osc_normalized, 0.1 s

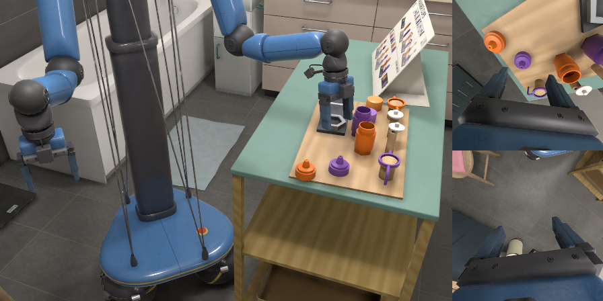R 480 -332 181, 0 0 -100, 0 100 0, 94. L 494 453 160, 20 4 -98, -23 97 0, 77. Base. Camera 1465 -259 886, -76 29 -58, 37 93 -2

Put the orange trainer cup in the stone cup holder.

[0.000, 0.000, 0.000, 0.000, 0.000, 0.000, -1.00, -0.041, 0.137, -0.009, 0.012, -0.022, 0.026, -0.64, 0.000, 0.000, 0.000]
